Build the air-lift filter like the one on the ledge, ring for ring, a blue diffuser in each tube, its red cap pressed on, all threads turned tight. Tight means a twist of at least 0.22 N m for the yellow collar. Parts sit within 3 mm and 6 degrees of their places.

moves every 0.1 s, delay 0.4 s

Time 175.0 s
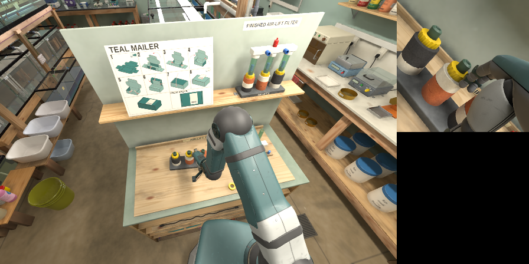C550 R498706364490597524463474589079t515499624i522591626m504594625e522575317 E514549

R482499517500498500500
R479500509500497500500
R478500500500496500500
R480500494500496500500
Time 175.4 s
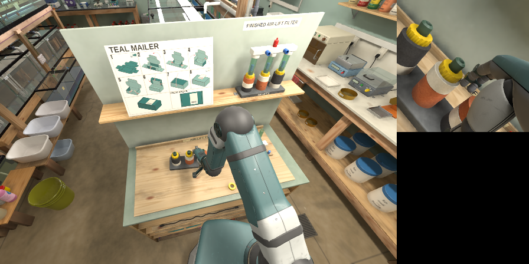C550 R498706372491597524465474590080t515499624i521594625m504594625e523577318 E514549

R488500494500497500500
hold
hold
hold
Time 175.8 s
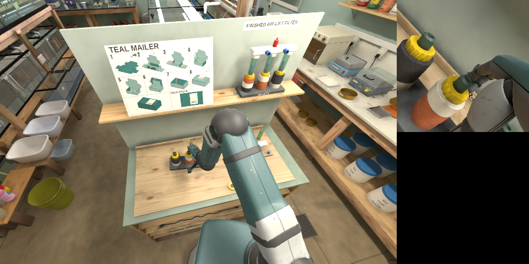C550 R490706375490597523461474589080t515499624i521594625m504594625e520578317 E514549

R499499501500499499500t500512500i500488500m500488500
R499498502500498497500
R499498504499496494500t500512500i500489500m500488500
R499498503499494492500t500505500i499500500m500499500
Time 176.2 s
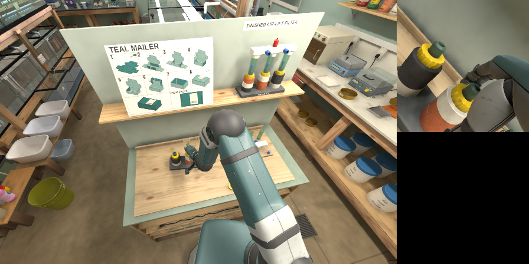C550 R487706374489597523459474588080t515499624i521594625m504594625e519578316 E514549

R499497502499492490500t500505500i500496500m500499500
R498496502500490488500t500516498i500489499m500496499
R497496503500488487500t502528495i500480498m501490498
R497497503500487487500t502531492i499477496m501486497
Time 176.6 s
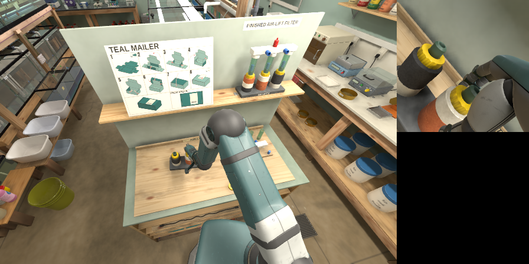C550 R487706375493597522455477586060t516510624i521585625m504585625e519577316 E514549

R497497502501487487500t502526493i499477496m500486498
R497497502502487488500t499519495i500482497m500491499
R496499502502487489500t499509498i500489498m500495499
R497500501502489491500t499499500i500495499m500499500
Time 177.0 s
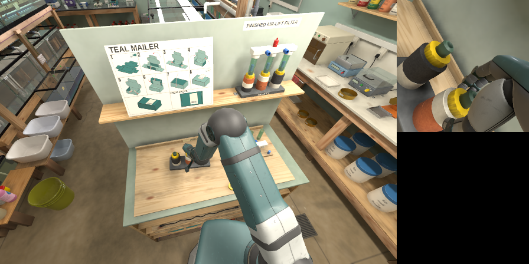C550 R487704376506597522440486579044t516521624i521579625m504581625e519575314 E514549

R498500501502492493500t498492501i500501501m500503501
R498499500502494496500i501502501
R499500500501497498500
R500500500500499499500t499500500
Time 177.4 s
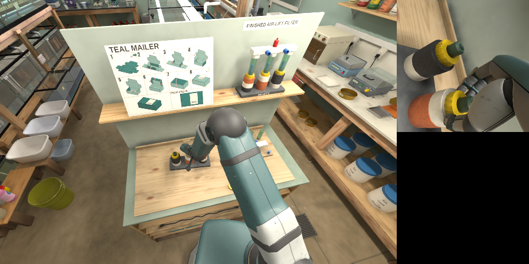C550 R486703377519594527424497565036t517523624i521575625m504574624e517574313 E514549

Rt499500500i500502500
hold
Rt500506500i500494500m500494500
Rt500506500i500494500
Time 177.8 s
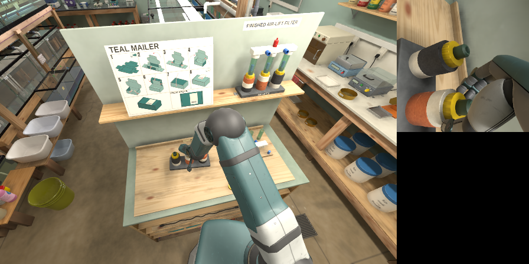C550 R486703377522593530420500559045t516516625i521576626m504577626e517574313 E514549

Ri500494500m500494500
Rt500502499i500498499m500499499
Rt501510498i500493498m500497499
Rt501520496i500487497m500495498
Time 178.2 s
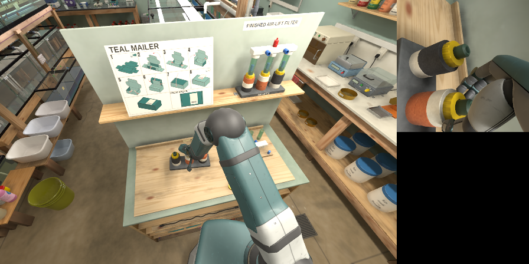C550 R486703377522593530419500559040t515518625i521574626m504573626e517574313 E514549

Rt502526494i499484496m500493498
Rt502525494
R500500500499501501500t501518496i499487497m501495498
R500500501495507504500t501517496
R500500502491514508500t502519495i500486497m501494498
R501499503488520511500t503522495i500485497
R502499503488523513500t505525494i500484496m500493498
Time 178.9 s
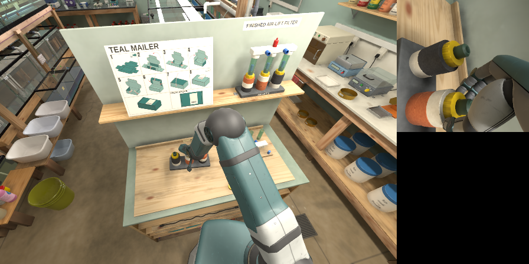C550 R486703377522593530419500559037t515520624i521573625m504572625e517574313 E514549

R503499503489525515500
R504500503490527516500i499486496
R504500502491527517500t507525494
R504500502493527518500
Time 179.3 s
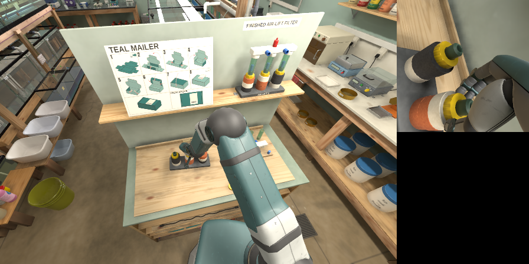C550 R485703377515598514434500575037t512520624i522571625m504572625e518573313 E514549

R505500501495526518500
R505500500496525518500t509524494m500492499
R505501499498522517500
R505501499499519516500
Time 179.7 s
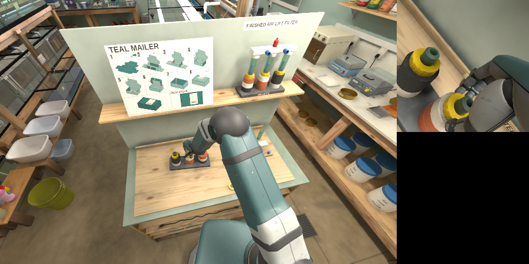C550 R485703378497600499462499593036t511520624i522570625m504572624e520573314 E514549

R504502499499512510500t511524494
hold
Rt513524494
hold
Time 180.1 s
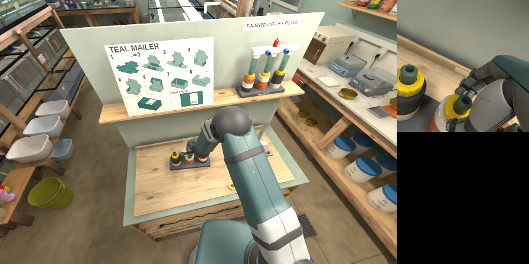C550 R486703378468595500498499600036t511521624i522570625m505573624e521574315 E514549

Rt510519496i498490497m499494499
Rt503506499i499496499m500498500
Rt499499500i500501500m500501500
Rt499497500i500503500m500503501
Rt500496500i500504500m500505501
hold
Ri500502500
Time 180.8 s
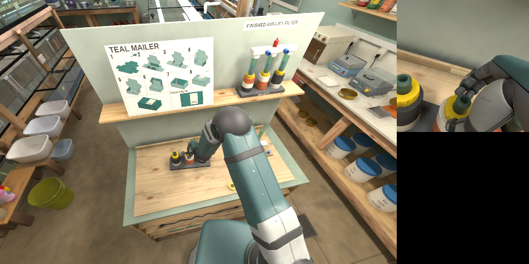C550 R486702378463593503505499600036t511521624i522570625m505573624e521574316 E514549

Rm499504501
R501502500500499499500t500499500m499504501
R500501500500492493500m499505501
R498501500500485486500
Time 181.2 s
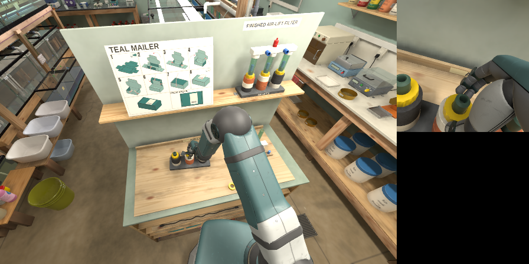C550 R486702378462593502506500600043t510517624i522575625m506575624e522574316 E514549

R497501501501478482500m499505501
R496501501503475480500m499505501
R495500500505473480500t502500500i500501500m499499500
R496499498506472481500t503500500i499502500m500497500
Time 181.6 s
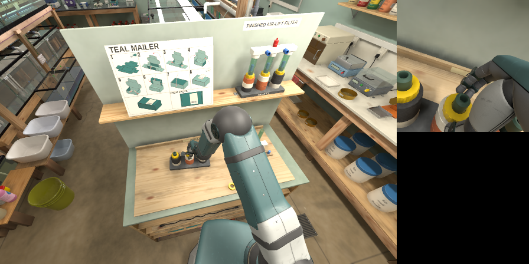C550 R486703378468595500499499600045t510516624i522575625m506577624e521574316 E514549

R496499497508472482500t504500500
R497500497510473484500m500498500
R498501498510476486500
R498501498509480488500t501501500
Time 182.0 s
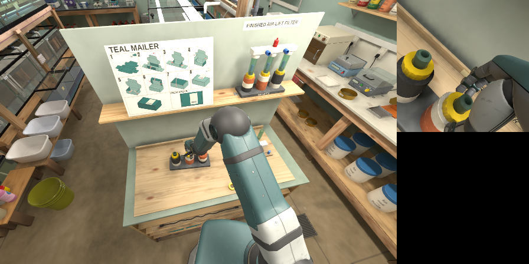C550 R486703378499600500459500591047t512516624i522576625m504579625e520573314 E514549

R499500498506488493500
hold
hold
hold
